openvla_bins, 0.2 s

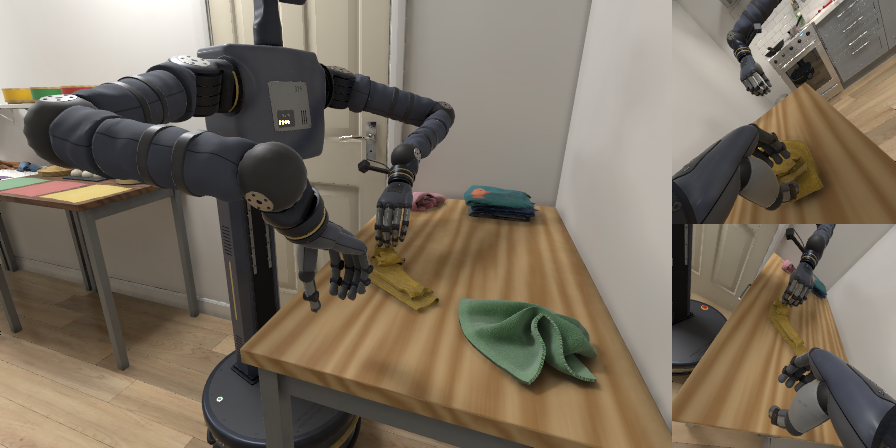R -14 104 545, 1 95 32, 60 -27 75, 34, tips 15 22 124, 21 71 125, 4 72 125, -13 72 122, -28 74 109. L 113 36 854, -6 99 11, 33 -8 94, 33, tips 15 -23 125, 21 -71 126, 4 -71 126, -13 -72 122, -27 -74 109. Base. Camera 1172, -2 -95 -32

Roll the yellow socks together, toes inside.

128 128 128 128 128 128 92 128 128 128 128 128 128 128 128 128 128 128 128 128 128 128 128 137 132 134 128 126 89 128 128 128 128 128 128 128 128 128 128 128 128 128 128 128 128 128 128
